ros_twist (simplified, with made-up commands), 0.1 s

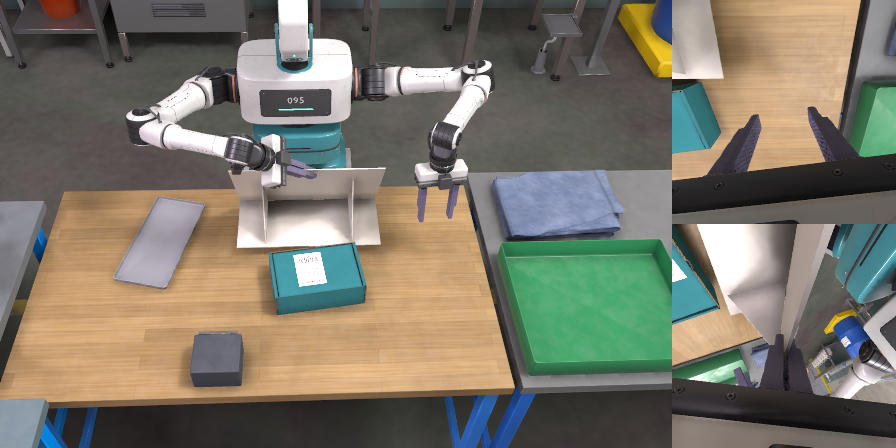R 373 36 280, -36 68 -64, -87 1 49, 3. L 465 373 202, 10 1 -99, -13 99 0, 70. Base. Camera 1663 7 1491, -67 5 -74, 5 100 2

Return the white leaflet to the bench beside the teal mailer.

right_twist: {linear: {x: -0.004, y: 0.001, z: -0.102}, angular: {x: 0.00, y: 0.00, z: 0.00}}
right_gripper: {position: 0.003}
left_twist: {linear: {x: 0.000, y: 0.000, z: 0.000}, angular: {x: 0.00, y: 0.00, z: 0.00}}
left_gripper: {position: 0.070}
cmd_vel: {linear: {x: 0.000, y: 0.000}, angular: {z: 0.00}}
